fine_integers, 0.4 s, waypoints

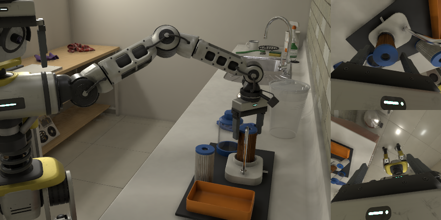R 337 53 477, 0 0 -100, 0 -100 0, 110. L 179 733 147, 0 0 -100, 12 -99 0, 85. Base. Camera 1099 90 647, -87 33 -36, 36 93 0
33723,5340,47716,-31413,2,-3,11000,17857,73349,14718,31358,1884,-23,8543,0,0,0

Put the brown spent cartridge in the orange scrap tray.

33759,5268,47802,-31412,2,-6,11000,17836,73373,14791,31393,1750,60,4743,-1,-1,0
